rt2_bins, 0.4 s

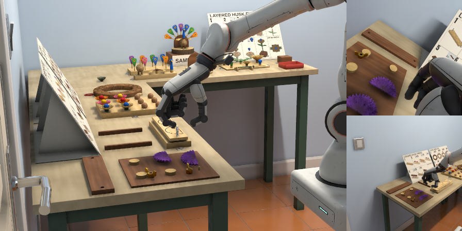R 489 -195 79, 0 7 -100, 100 -6 0, 23, tips 23 36 156, 24 98 157, 9 62 104, -14 57 93, -30 56 84. Base. Camera 905 1393 562, -23 -94 -26, -97 24 -3

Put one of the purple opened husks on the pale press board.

0 129 177 100 115 126 125 205 128 124 129 127 133 130 129 128 130 128 128 129 128 129 129 128 128 128
